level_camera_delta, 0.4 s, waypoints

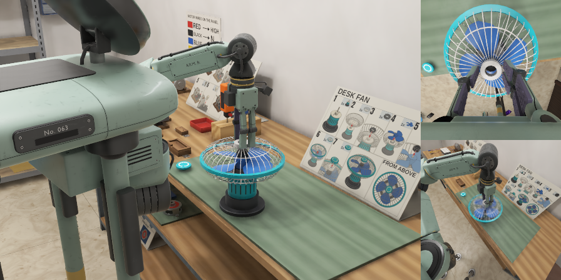R 77 483 1219, 0 100 0, 37 0 -93, 49. Base. Camera 704, -1 37 93, 100 2 0

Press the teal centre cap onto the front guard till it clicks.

R500498500500500500505 B500500500
